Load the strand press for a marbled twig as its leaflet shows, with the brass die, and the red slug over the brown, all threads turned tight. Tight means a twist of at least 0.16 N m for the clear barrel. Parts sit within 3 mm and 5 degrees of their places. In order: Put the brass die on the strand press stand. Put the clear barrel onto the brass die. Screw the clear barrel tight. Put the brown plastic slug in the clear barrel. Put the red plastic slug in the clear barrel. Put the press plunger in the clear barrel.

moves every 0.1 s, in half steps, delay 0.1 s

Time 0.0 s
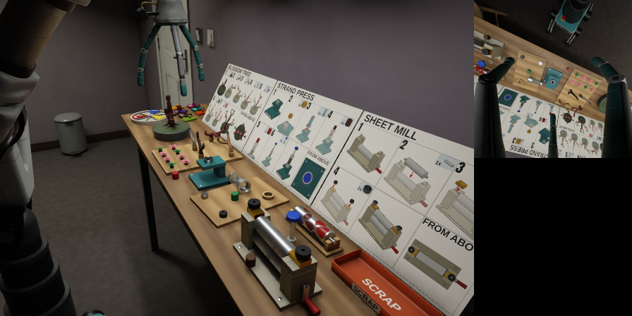C526 R461552469500600500464500593175t500404700i583548700m417548700e452479380

R497498502
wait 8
Rt500502500i498499500m502499500
Rt500505500i494497501m506497501
Rt500523505i478488506m522488506
Rt500525506i478488506m522488506
Rt500525505i479487505m521487505
Rt500525503i478487503m522487503
Rt500523501i480488501m520488501
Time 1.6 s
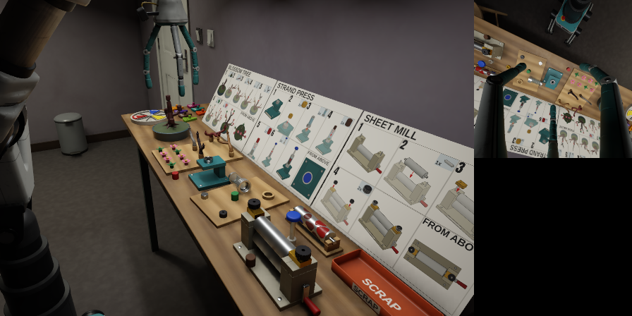C526 R461552469500600500464500593125t500431705i560535706m440535706e452479380

Rt500519500i484491500m516491500
Rt500512498i490494498m510494498
Rt500509498i492495498m508495498
Rt500508497i493496497m507496497
Rt500509497i493496497m507496497
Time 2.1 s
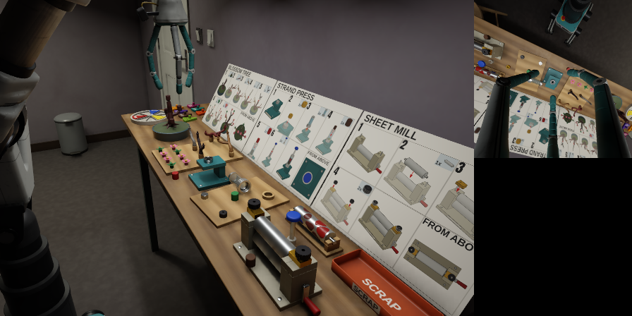C526 R461552469500600500464500593069t500460705i536520705m464520705e452479380

Rt500508497i493496497m507496497
Rt500508497i493496497m507496497
Ri494497497m506497497
hold
Rt500501499
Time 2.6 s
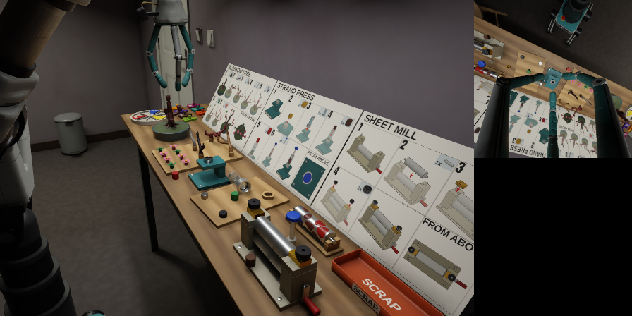C526 R461552469500600500464500593044t500472700i525514701m475514701e451479380

R496498501
R494496502
hold
hold
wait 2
B498504500
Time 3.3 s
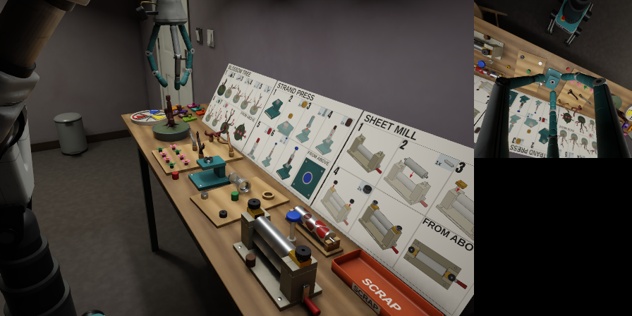C526 R461551469500600500464500593040t500474699i523513700m477513700e451479380

B494516500
B488530500
B485539500
B485538500
B489528500
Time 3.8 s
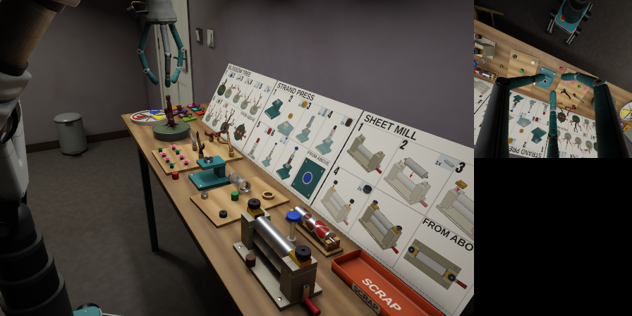C526 R451551479500600500464500593040t500474699i523513700m477513700e443479390

hold
hold
hold
hold
hold
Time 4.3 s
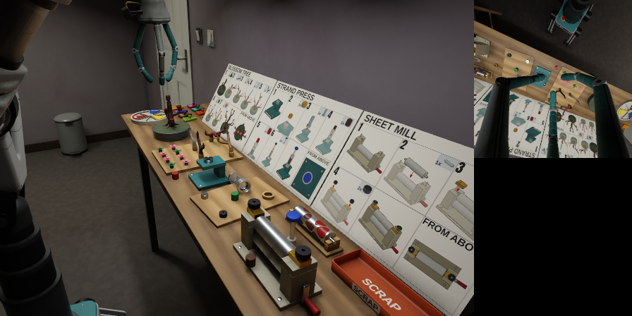C526 R449551481500600501465499594040t500474699i523513700m477513700e439479392

hold
hold
hold
hold
hold
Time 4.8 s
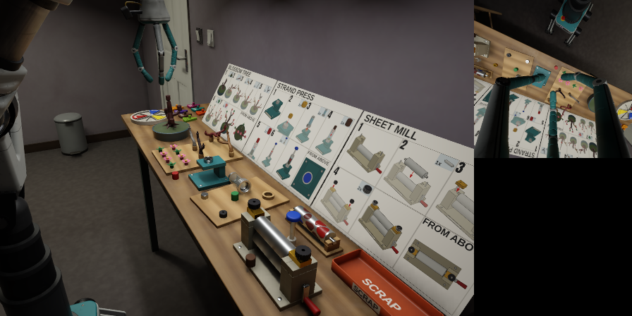C526 R448551484500600500464500593040t500474699i523513700m477513700e438479395

R499500498m501499500 B500500500
R505506494t500503499i496498499m504498499
R518518488t500512497i485491495m515491495
R545542469500496500500t500502500i496498499m504498499
R573566447500494500500t500510498i487492496m513492496
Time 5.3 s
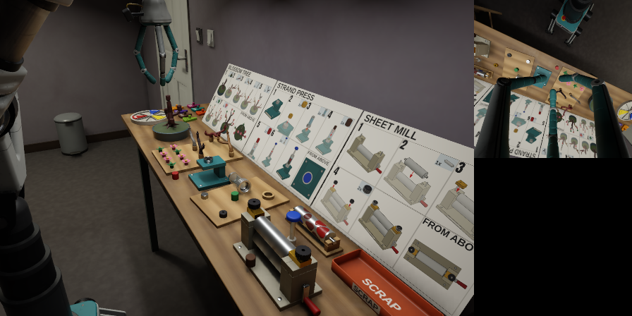C526 R450553482500600500464500593022t500481697i514508697m486508697e439479394

R596586432500492500500t500494502i508504503m492505503
R607596422500492500500
R610600420499490498500t500493502m490506503
R610602420499490498500
R610604420499488498500e553586437
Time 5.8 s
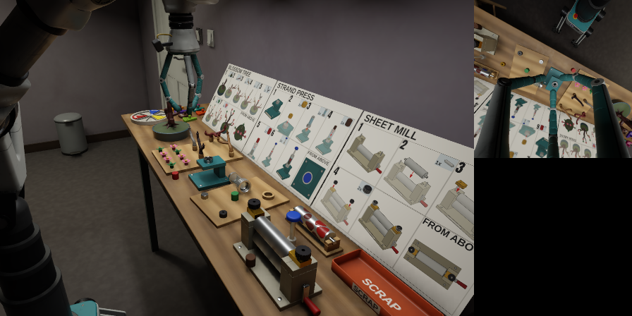C526 R469571468499600500459500591034t500476699i520511699m480512699e448489383

R611604419499488498500
R613604417499488498500
R613604417499488498500e542596444
R611602419499488498500e537596448
R613604417499488498500
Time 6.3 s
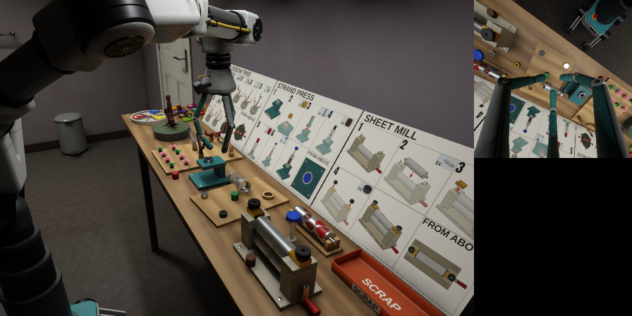C526 R492592452499600500452500588035t500476699i521512699m480512699e457505371

R613604417499490498500
R611604419501490497500
R603602424501492497500
R590600433501494497500e520580484
R560582454499496498500e518570490
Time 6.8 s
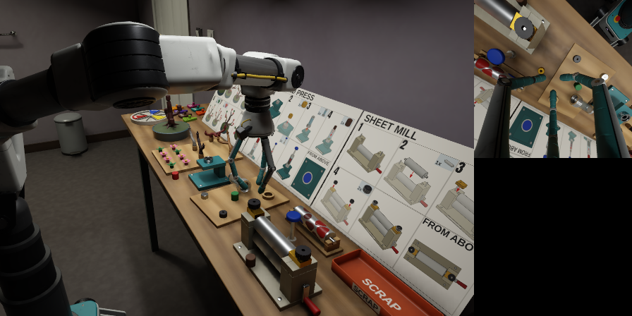C526 R515613436499600500446499584035t500476699i521512699m480512699e463522365

R532560476
R510532490
hold
hold
hold
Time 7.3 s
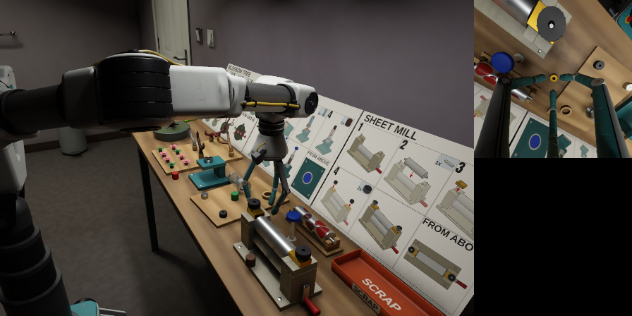C526 R521622432499600500445500583035t500476699i521512699m480512699e465531364

hold
R498508504
R496520505
R497538507
R497550507
R498546504
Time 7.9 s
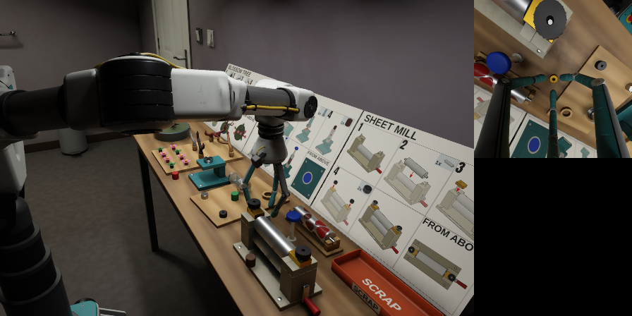C526 R521627432500600500445500583035t500476699i521512699m480512699e466533365

R497534502
R497518502
hold
hold
hold
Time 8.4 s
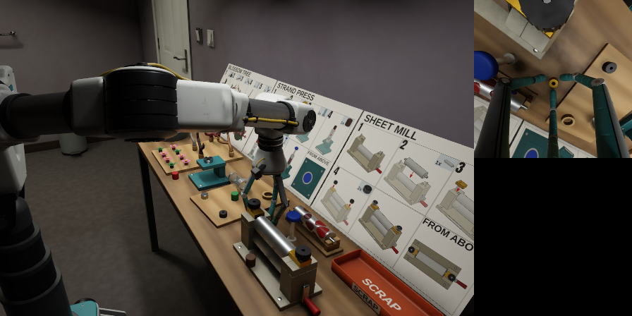C526 R521632432500600500445500583035t500476699i521512699m480512699e467535365

hold
Rt500503500i498499500m502499500
Rt500505500i496498500m504498500
Rt500505500i496498500
Rt500505500i496498500m504497500
Rt500505500i496498500m504497500
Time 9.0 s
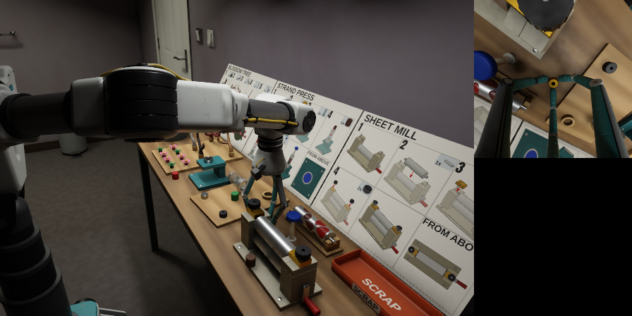C526 R521633433500600500445500583026t500481699i517510699m483510699e467535365

Rt500505500i496498500
Rt500505500i496498500m504498500
Rt500502499i498499499m502499499
Rt500505498i493495497m507496497
Rt500509496i487492495m512493495
R498496501t500511497i486491495m514492495
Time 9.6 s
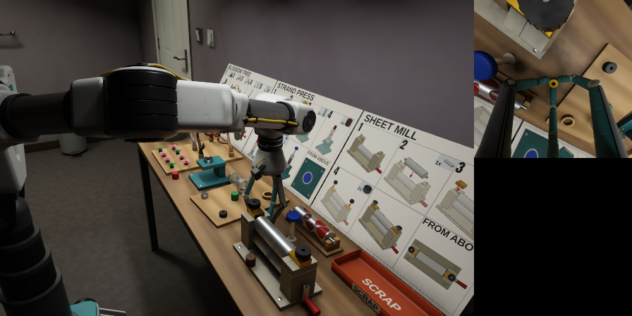C526 R521633432500600500445500583019t500485699i514508699m486508699e467535365

R497484502t500510497i486492495
R493468507
R476442529
R456424557
R433422590e499456534
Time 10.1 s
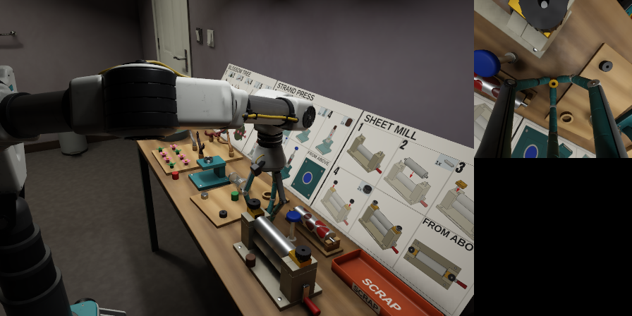C526 R519628434500600500445500583017t500486699i514508699m487508699e466532366

R414432615e503456554
R404444629e506462569
R399452635e506464579
R397458636e503466583
R397458636
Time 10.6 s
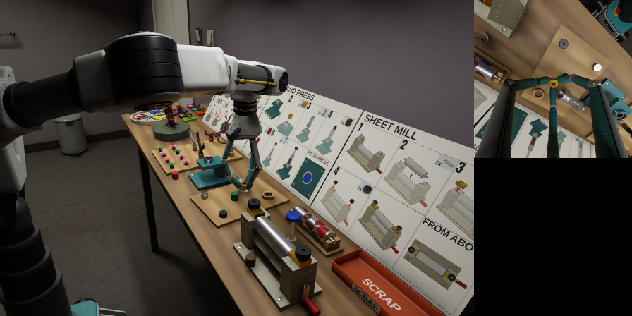C526 R503616457500600500445500583017t500486699i514508699m487508699e467523380

R397460636
R398462633
R409468621
R420476603
R446492569
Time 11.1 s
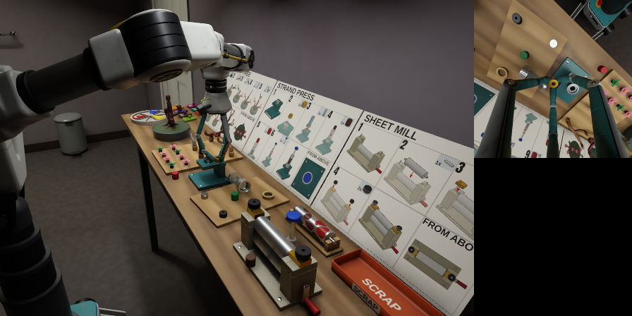C526 R485609481500600499445500583017t500486699i514508699m487508699e466519396

R468504539
R486510515
R493506505
hold
hold
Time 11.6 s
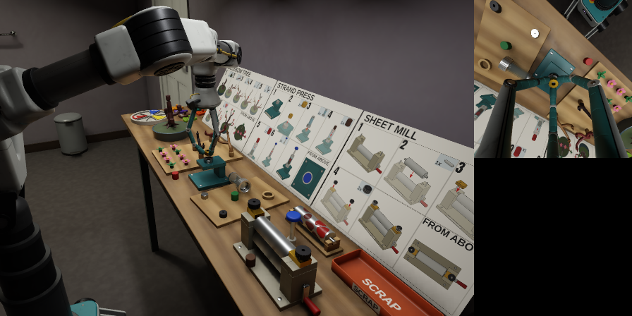C526 R479609490500600500445500583017t500486699i514508699m487508699e466519403

hold
R498500501
R498506501
R498510501
R497512502
R497512502i485493495m512493496
R496510501502504499500
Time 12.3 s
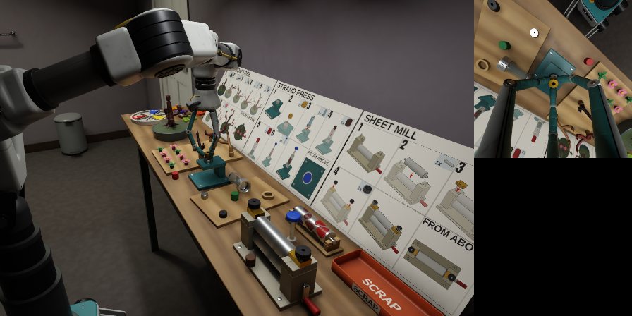C526 R479611490500600500445500583017t500486699i514508699m487508699e466519404

R497508499502510499500
R497504499502518499500
R498502501500522500500
R497502502500524500500
R498504501500526500500
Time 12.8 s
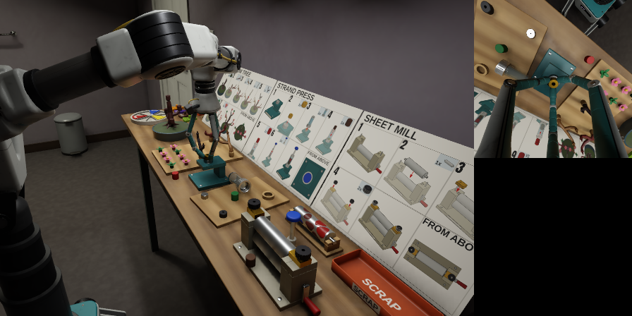C526 R479613490500600501451499587017t500486699i513509699m487508699e466520403

R498504501500522500500
hold
hold
hold
hold
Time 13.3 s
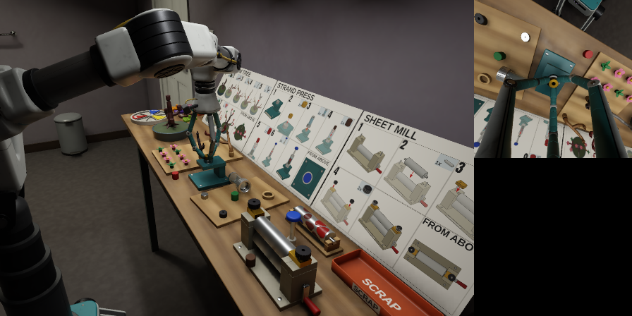C526 R479613490500600501463499593017t500486699i514508699m488508699e466519403

R497498499
R497492499
R497488499
R497484502
R497486502
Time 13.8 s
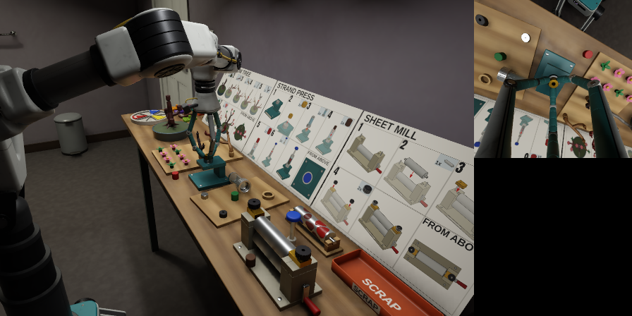C526 R479612490500600501463499593017t500486699i513508699m487508699e466519403

hold
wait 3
R497498499
R497500499
R497504499
R497506499499502498500t500509497i486491494m513492495
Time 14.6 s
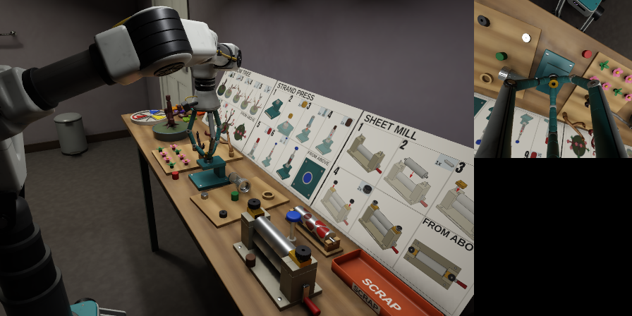C526 R479611490500600501463499593017t500486699i513509699m487508699e466519403

R497506499499508498500
R496504501499516498500
R497504502500522500500
R498504501500524500500
R498502501500524500500
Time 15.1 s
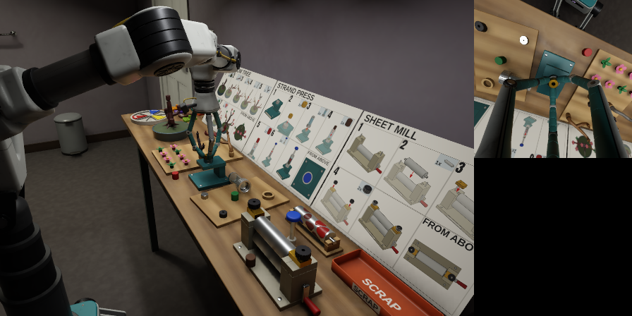C526 R479613490500600500472500596017t500486699i513508699m487507699e466519404

R497502499500524500500
R497502499500518500500
hold
hold
hold
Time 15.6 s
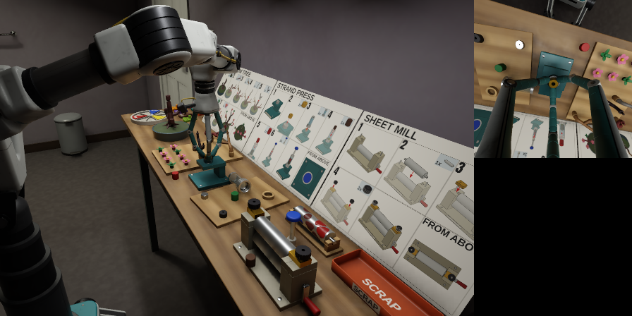C526 R479613490500600500483500599017t500486699i513508699m487508699e466518404

hold
R497496499
R498492501
R497486502
R497482502
hold
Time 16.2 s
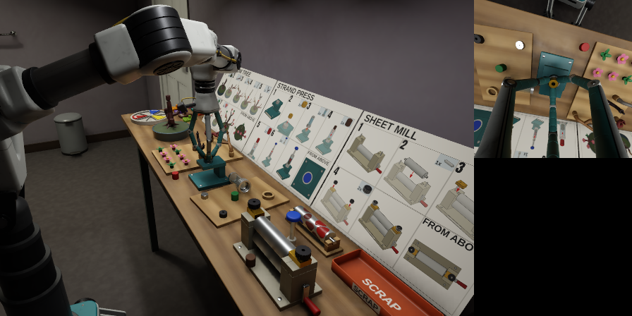C526 R479612490500600500483500599017t500486699i513508699m487507699e466518404

hold
hold
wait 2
R498500501i486493495m514494495
R500502500
R500506500
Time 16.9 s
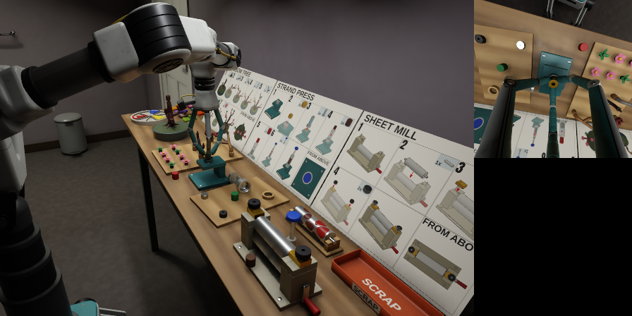C526 R479611490500600500483500599017t500486699i513508699m487507699e465517404

R498508501
R497508499500508500500
R496506501500516500500
R496504501500522500500
R496502501500524500500
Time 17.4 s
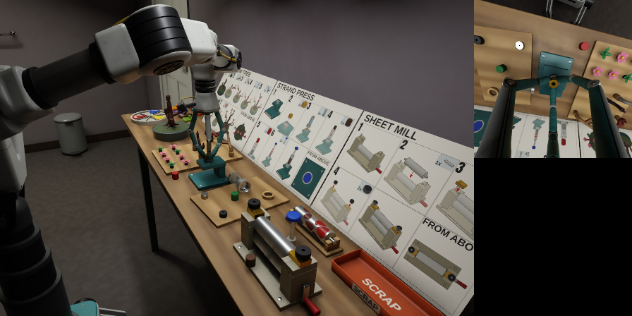C526 R479612490500600500486500599017t500486699i513508699m487508699e466518404

R497502499500524500500
R498504501500524500500
R498504501500518500500
hold
Rm512492495
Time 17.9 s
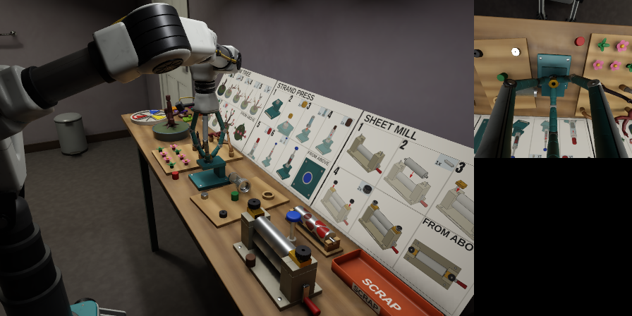C526 R479613490500600501502499600017t500486699i514508699m487508699e465517404

hold
hold
R498498501
hold
hold
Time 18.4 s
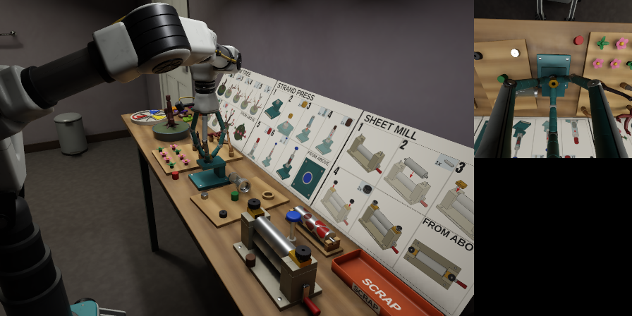C526 R479613490500600501504499600017t500486699i514508699m487508699e465517404

hold
Rt500508497i488494495m511494496
R497500499t500503499i495497498m505497498
R497502499t500499500i501500500m499500500
Rt500499500m499501500
Rt500498500i501501500m499501500
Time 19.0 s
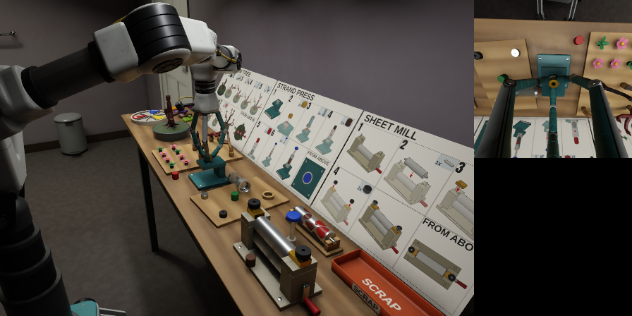C526 R479613490500600501504499600019t500485699i515509699m486508699e465517404

R498502501t500498500i501501500m498501500
Rt500495500i504502500m496502500
Rt500489500i510505500m490505500
Rt500485500i516509500m486508500
Rt500486500i514508500m488507500
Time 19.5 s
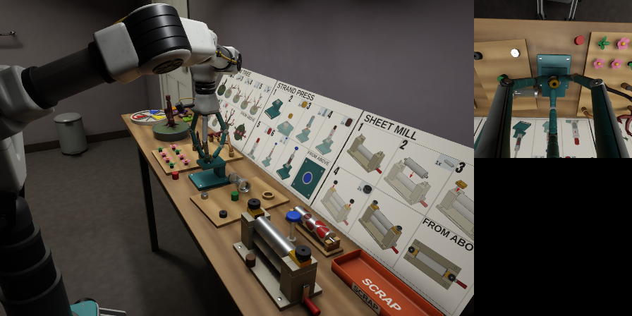C526 R479613490500600500504500600031t500479699i519511699m481511699e465518404

Ri506504500
hold
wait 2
R496496501
R496486501
R498472501
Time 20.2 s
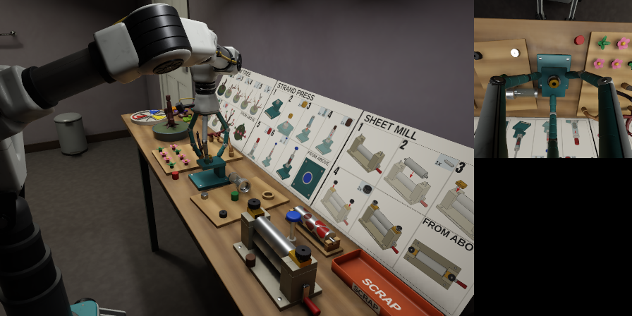C526 R479613490500600500504500600058t500465699i531518699m469518699e465518404

R506452498499486498500
R514434493499466498500
R520438491497430499500
R522454490497398499500
R523476491494376499500
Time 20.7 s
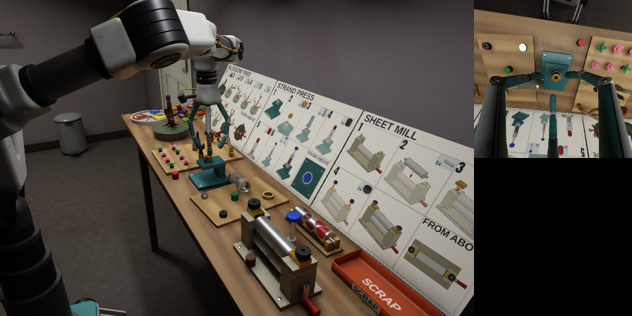C526 R481604488500600500482500598058t500465699i531518699m469518699e465515402

R524488493494366499500
R523496491494360499500
R523500491494358502500
R520502491494358502500e508524502
R519506492494358502500e508524502
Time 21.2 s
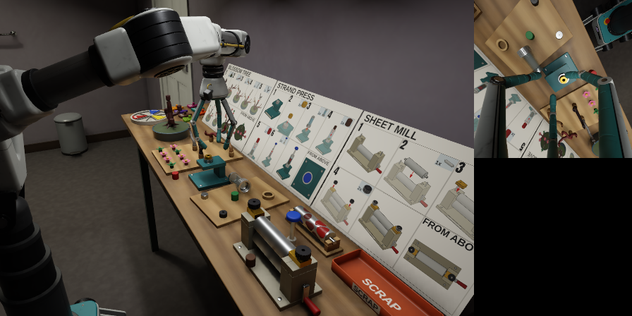C526 R486602486501600497410502544058t500465699i531518699m469518699e467521401

R517506493494358502500e507520503
R517506493492358503500
R517508493492358503500
R517508496493358505500
R515508494492358506500
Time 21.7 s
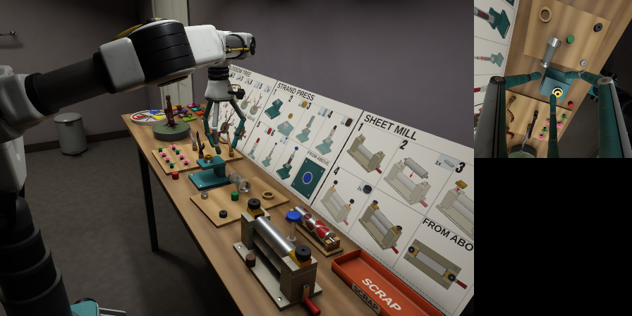C526 R490603485503600495408500460058t500465699i531518699m469518699e468523402

R515508494492358506500
R515508494490360507500
R515508494490360507500e505516507
R515508494491358508500e505514507
R515508494490358510500
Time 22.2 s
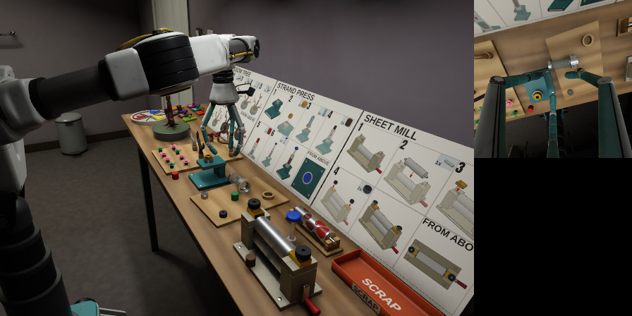C526 R494606483504600492481493402058t500465699i531518699m469518699e469528402

R517508493490358510500
R517510493491358511500
R517510493489360512500
R517510493489360512500
R517512493489360512500
